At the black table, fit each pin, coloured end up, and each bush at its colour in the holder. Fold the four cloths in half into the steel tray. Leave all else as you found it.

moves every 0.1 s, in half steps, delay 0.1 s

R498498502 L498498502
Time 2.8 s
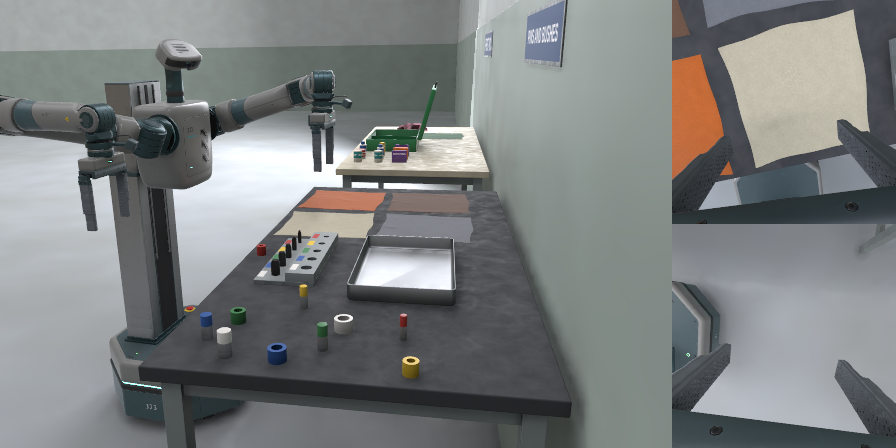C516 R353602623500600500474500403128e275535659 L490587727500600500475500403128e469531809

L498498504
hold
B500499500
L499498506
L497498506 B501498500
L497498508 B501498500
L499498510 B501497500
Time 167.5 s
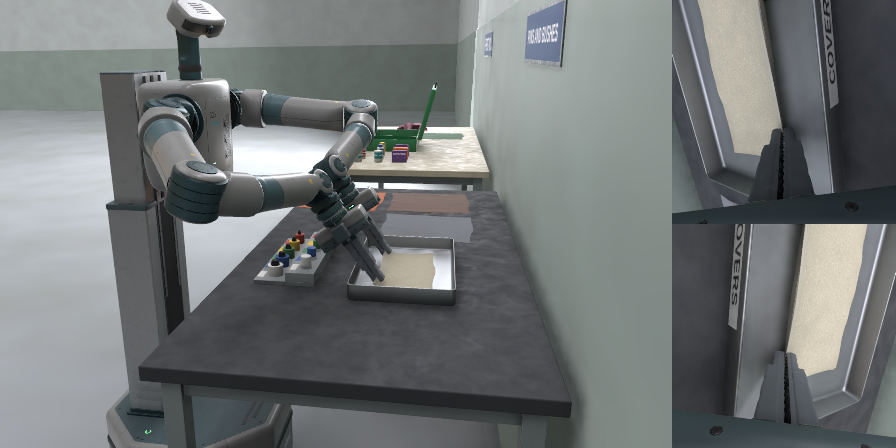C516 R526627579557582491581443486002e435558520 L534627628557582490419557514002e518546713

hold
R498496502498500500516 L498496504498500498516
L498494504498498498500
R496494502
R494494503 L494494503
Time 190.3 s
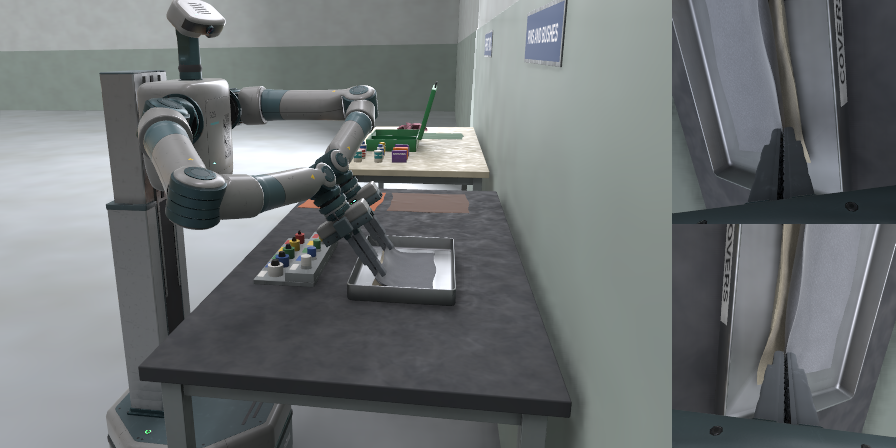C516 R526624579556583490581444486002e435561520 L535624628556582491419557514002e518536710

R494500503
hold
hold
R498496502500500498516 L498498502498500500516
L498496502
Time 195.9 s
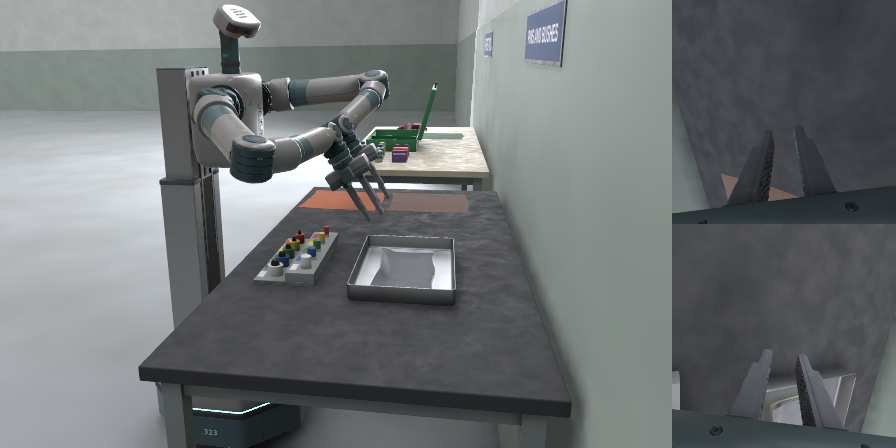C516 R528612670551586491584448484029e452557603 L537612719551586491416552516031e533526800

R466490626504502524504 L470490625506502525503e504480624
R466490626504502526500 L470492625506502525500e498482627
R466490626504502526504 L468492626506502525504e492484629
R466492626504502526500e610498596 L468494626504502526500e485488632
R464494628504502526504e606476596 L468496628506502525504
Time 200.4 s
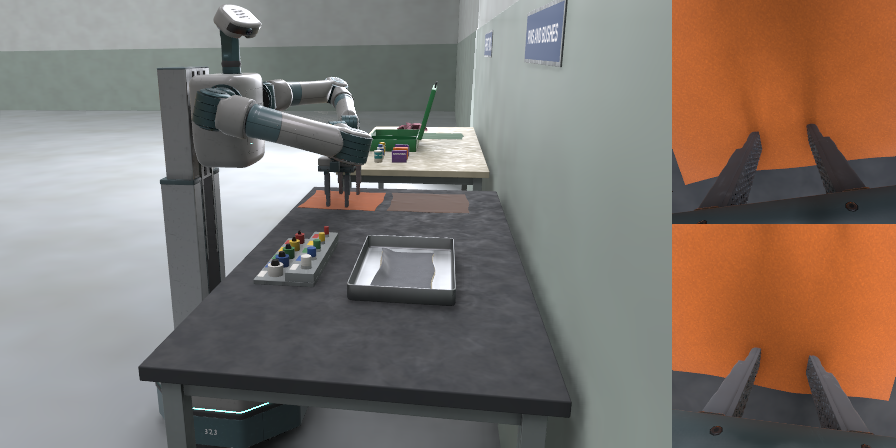C516 R500631772500600500597500477056e511564688 L512631821500600500403500523056e496536899

R498508498
R498506498
R498504498500500500492 L498504498500500500492
L498502498
hold
hold
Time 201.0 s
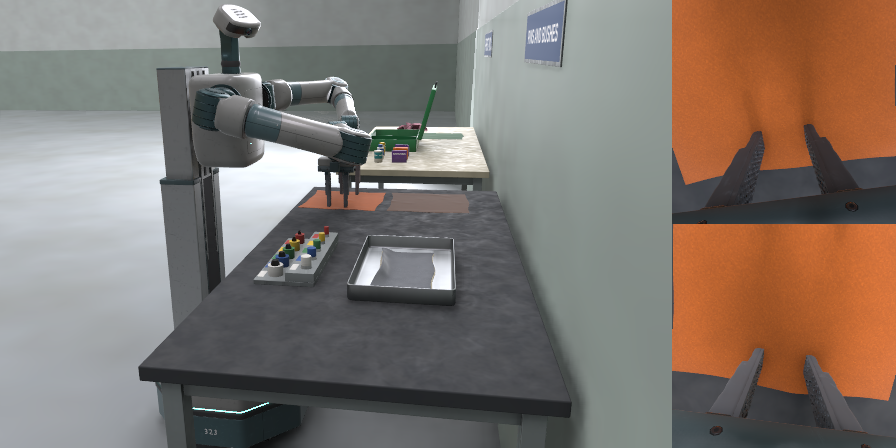C516 R500631772500600500597500477050e511564688 L511631821500600500403500523050e496536899

R500502498500500500492 L498502498498500500492
hold
R500502498500500500492 L498502498500500500492
hold
R498504498500500500493 L498502498500500500492
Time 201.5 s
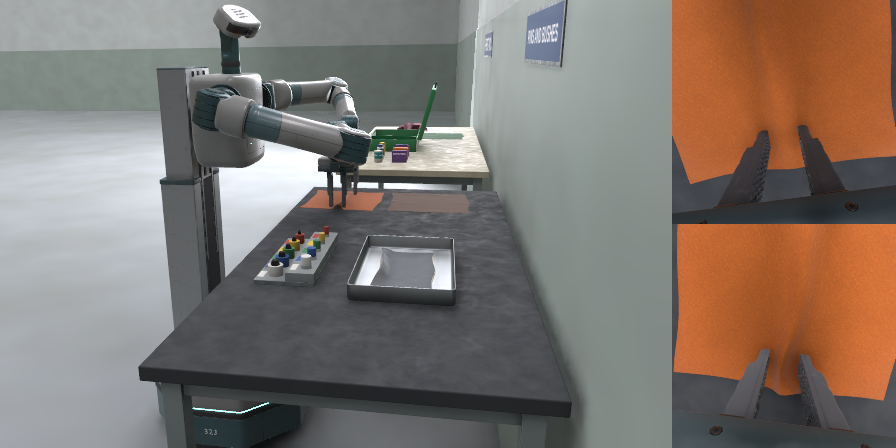C516 R500631772500600500597500478035e511564688 L511631821500600500403500523035e496536900

hold
R498504498500500500492 L498502498500500500493
hold
R498502498500500500492 L498502500500500500492
hold
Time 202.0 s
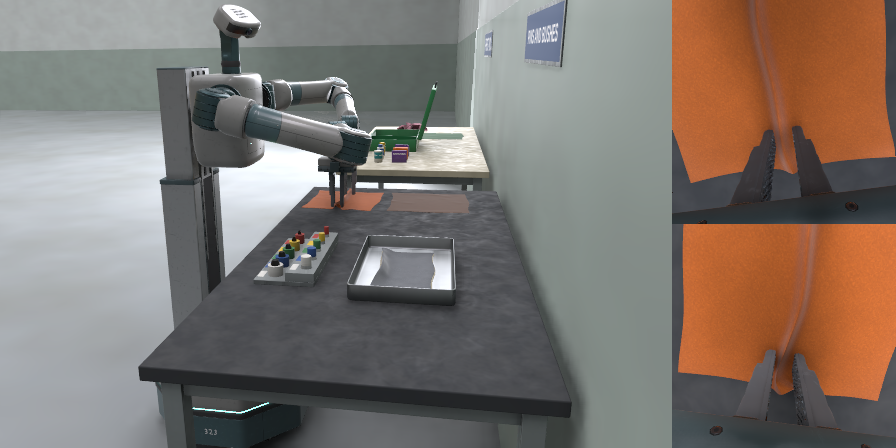C516 R500631772500600500597500478022e511564688 L511631821500600500403500523022e496536899

R498504498500500500493 L498502500500500500493
R498504498500500500493 L498502500500500500493
R498504498500500500495 L498502498500500500495
hold
hold
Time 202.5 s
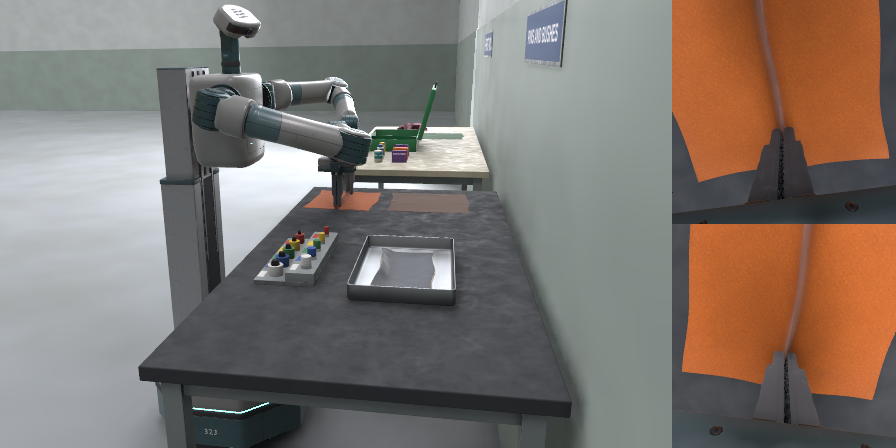C516 R500631772500600500597500478002e511564688 L512631821500600500403500523002e496536899

hold
R498502498
hold
hold
R498504498
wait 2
R498496498500502500500 L498496500
R498488498 L498488500
R498474498 L498474500
R498458498502502498500 L498458498
R498440498 L496440498
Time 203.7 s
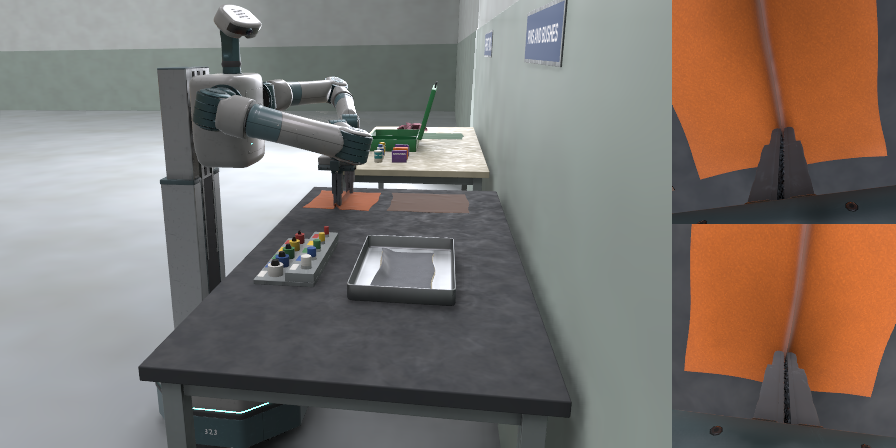C516 R500629772500600500597500477002e511563688 L512629821500600500403500523002e496535900

R498426498 L496426498
R498412498 L498410498
R498398498 L498398498
R498388498 L498388500e484450506
R498382498e511416507 L498382498e486444503
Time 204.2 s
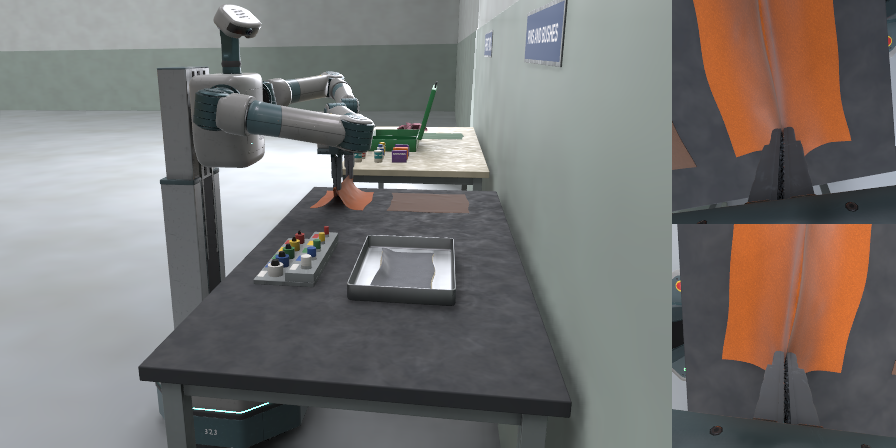C516 R500613772501600501597500476002e513554688 L512613821500600500403500523002e493530902

R499378494498500502500e510386499 L499378494
R503380486 L505380487
R515390466500500500500 L515390468
R529406445500500498500 L529406447
R543434422 L543434424500500498500
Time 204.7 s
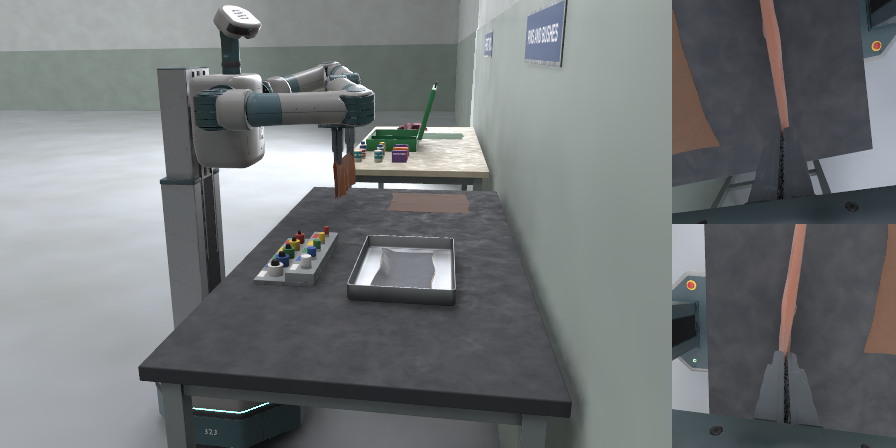C516 R501590770500600500597500476002e514535687 L513590819500600499403500523002e491519901

R553460406500498496500 L551460407500498496500e574450417
R558482396497498494500 L557482398499498494500
R560492394497498494500 L558492396499498494500
R560498394497498494500 L558498396499498492500
R562500394497498494500 L560500394497498492500
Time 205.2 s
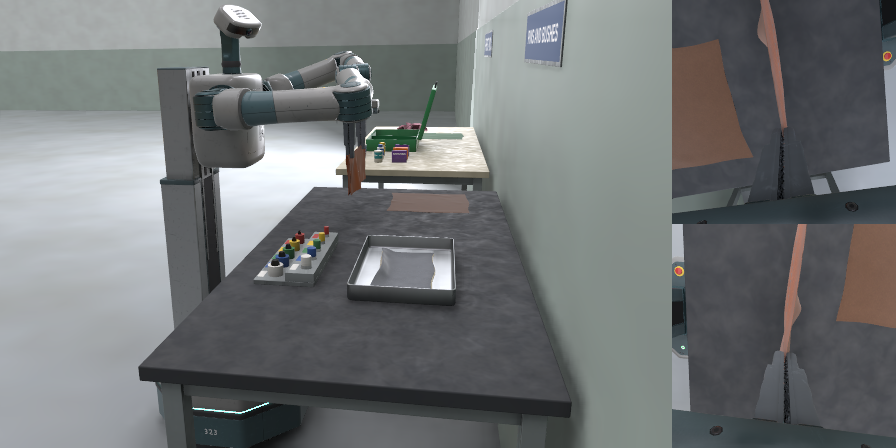C516 R513584751503600500597497477002e511530670 L524583800502600500403502522002e506509885

R562500392497498494500 L560502394497498492500
R562500392497500492500e461502407 L560504394e560490398
R562500392 L560502394499498492500
R560502392497498494500 L560502394499498492500
R560502392497498494500 L560502394499498492500
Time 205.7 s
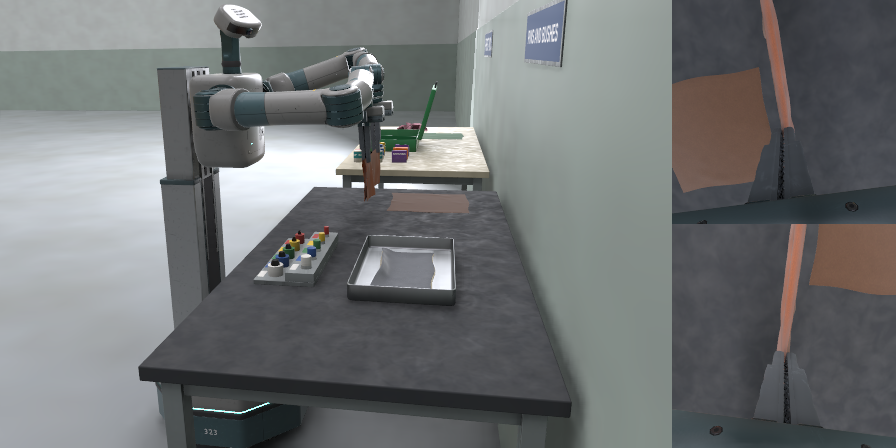C516 R526584730507600499597493478002e504531651 L536584779506600499402506521002e518506865

R562502392497498492500 L560502396497498492500
R562500394 L562502396497498492500
R562500394497498492500 L562502396497498492500e532504396
R560500394 L562502396e528504393
R562500394499498492500 L562502396499498492500
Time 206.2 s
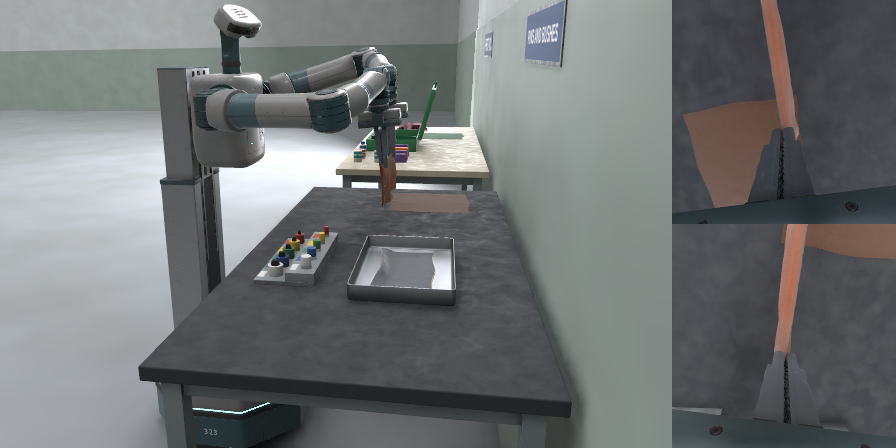C516 R538584709510599498597490480002e495533637 L549584758510600498402510520002e527506845

R562500394 L560502396499498492500
R562500394497498492500 L560502398497498492500
R562498394 L560502398497498492500
R562498394497498492500e473500470 L563502400497498492500
R562500396e473500472 L563502400497498492500e505518385
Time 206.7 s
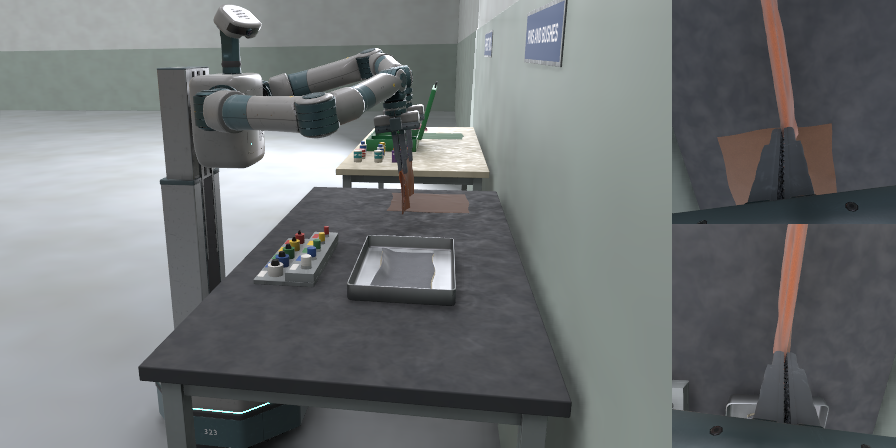C516 R551585688514599498597486481002e488534627 L561585737513599498403513518002e531507823

R560500396497498492500 L563502400497498492500
R557500400 L559502404499498492500
R553500406497498494500 L556502412499498492500
R550498417497500494500 L551502423499498492500
R543498428497500494500 L546502431
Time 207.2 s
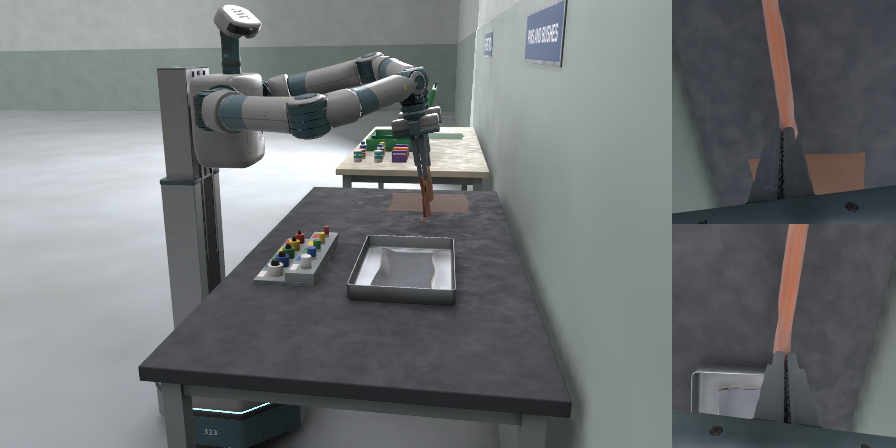C516 R563585668517598498597483482002e483534622 L573585717517599497403517517002e531511801

R538498438497500494500 L541500442497500494500
R533498445 L535500450497500494500
R526498453 L528500459
R520498462498500496500 L523500468500498496500
R515498472 L518500478
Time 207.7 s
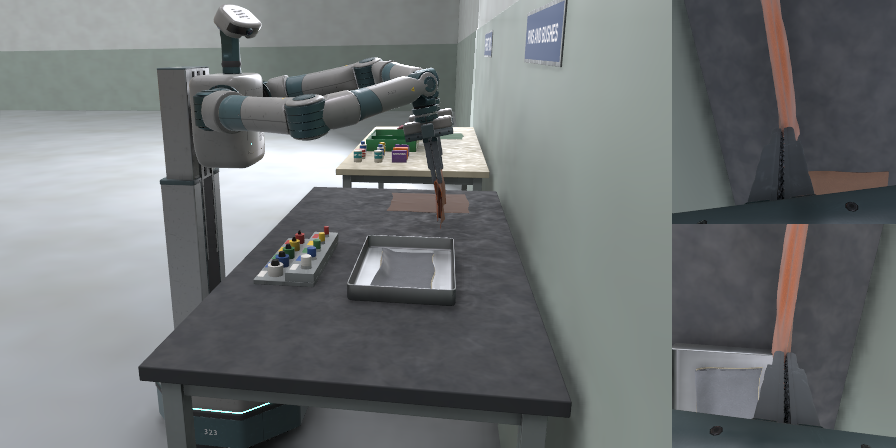C516 R571586656520598497596480483002e482535621 L580585705519598496403519517002e528515786

R510498481 L513498487
L508498495
L504498502500500498500
hold
hold
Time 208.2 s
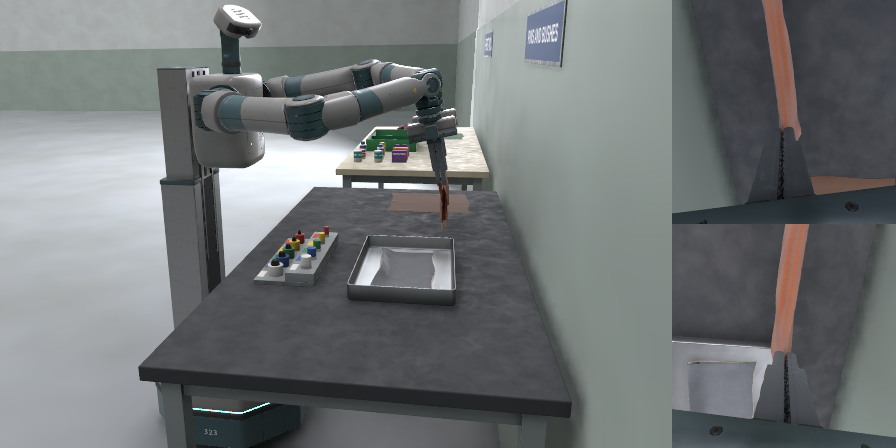C516 R573586652521598497596479483002e482535621 L582585702520598496403520516002e527517780

hold
hold
B500499500
B500493500
B500483500
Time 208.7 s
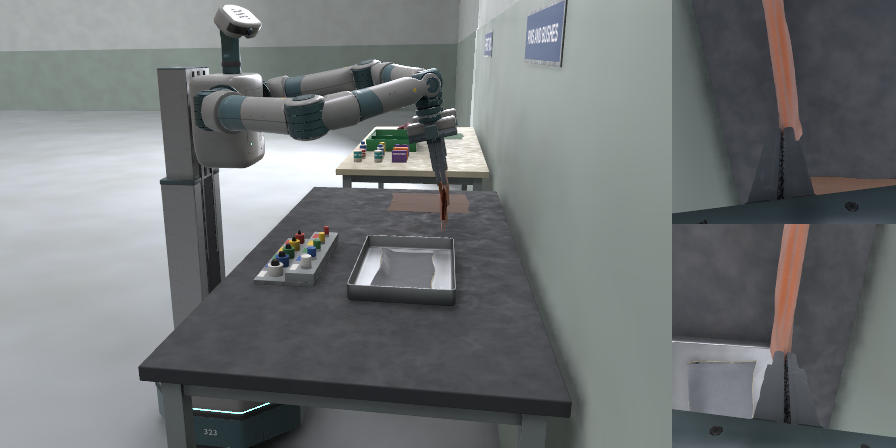C516 R573586652521598496596479483002e482535621 L582585702520598496403520516002e527517780

B500473501
B500463501
B500454500
R498498496 B500447500
B500442501
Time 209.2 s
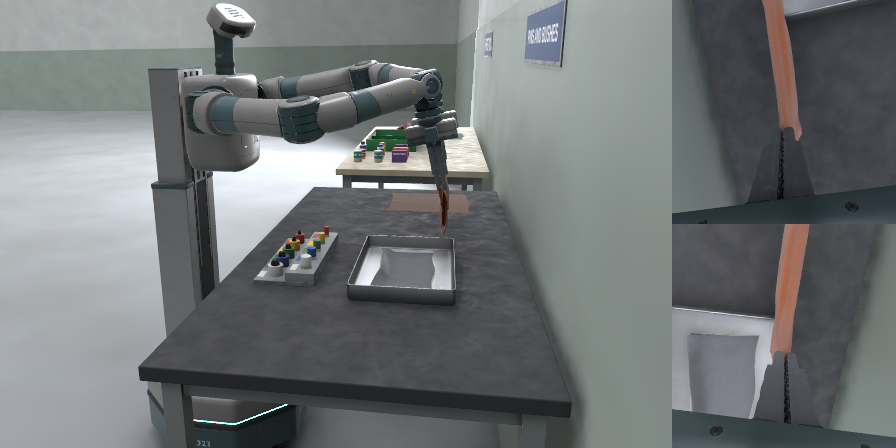C516 R570586635521598496596479483002e479535605 L579585684520598496403520516002e524517764

B500438501
B500436501
L498498504 B500436501
B500437501
B500441500
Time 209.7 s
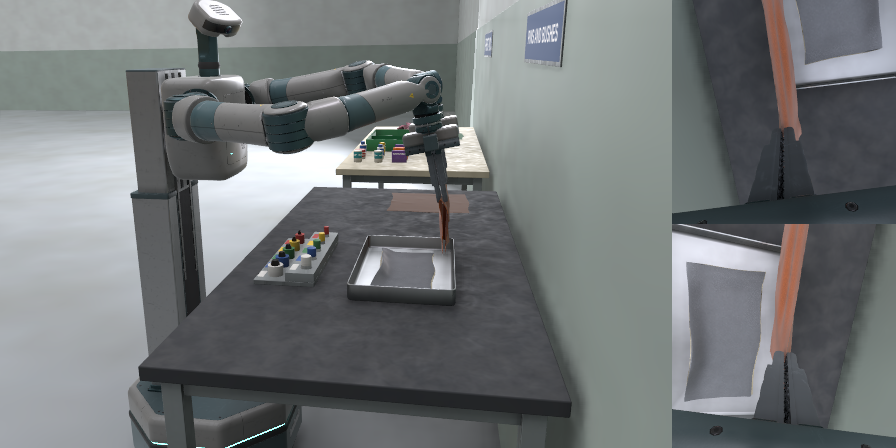C516 R565586601521598497596479483002e474535573 L574586651520598496403520516002e519517732

B500446500
B500452500
B501460501
B501470501
B500480500
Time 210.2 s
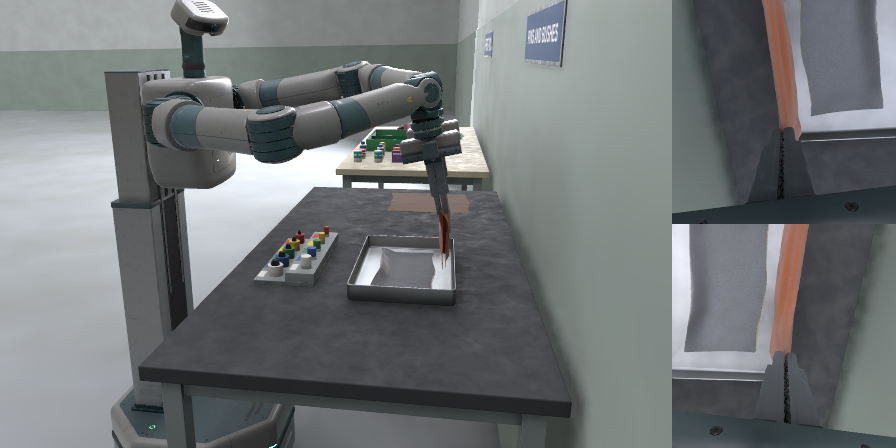C516 R561586576521598497596479483002e471535546 L570585626520598497403521516002e514517705

B499490500
hold
hold
hold
hold
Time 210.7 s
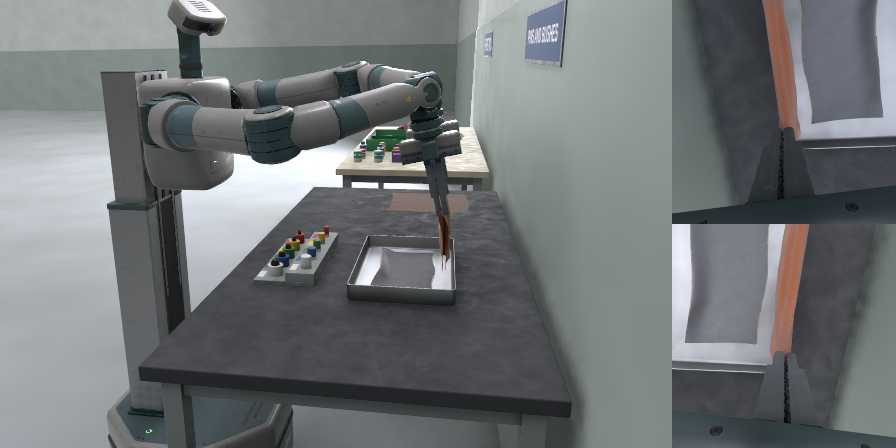C516 R560585573521598496596479484002e470535541 L569585623520598496403521515002e513517700

hold
hold
hold
hold
L498498504
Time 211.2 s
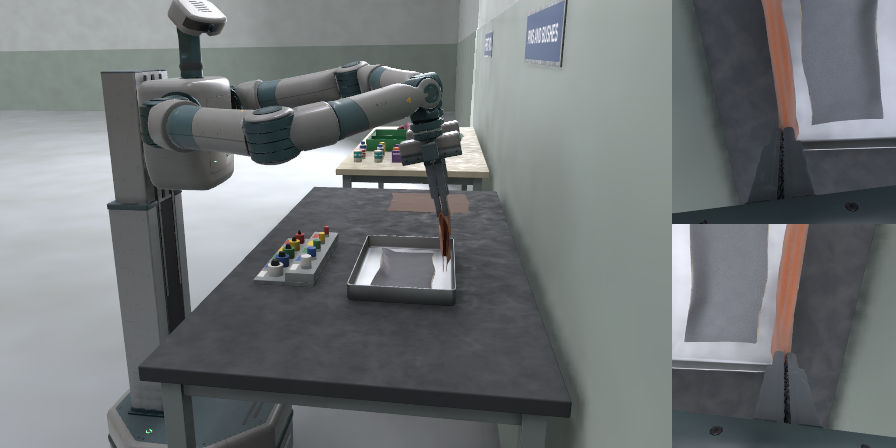C516 R560586573521598497596479483002e469535541 L569586622520598496403520516002e513517700

hold
L496498502
hold
hold
hold
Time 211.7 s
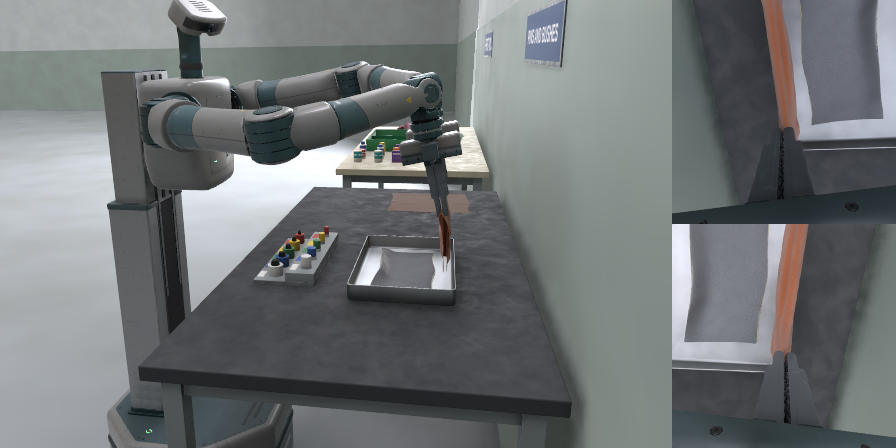C516 R560586573521598497596479483002e470535541 L569586622520598497403521515002e513517699

hold
hold
hold
hold
hold
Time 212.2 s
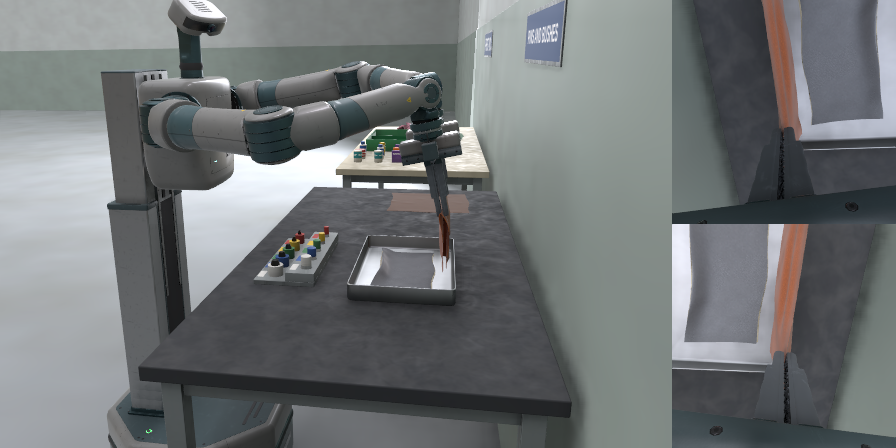C516 R560586573521598497596479483002e470535541 L569586622520598496403521515002e513517700

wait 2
R498504504500500498500 L498504502500502498500
R500510504498500496500 L500512502500504496500
R502524504497500494500 L500524502499502492500
R504534504497500492500 L502536502499502490500
R502546504499500490500 L500546502497500488500
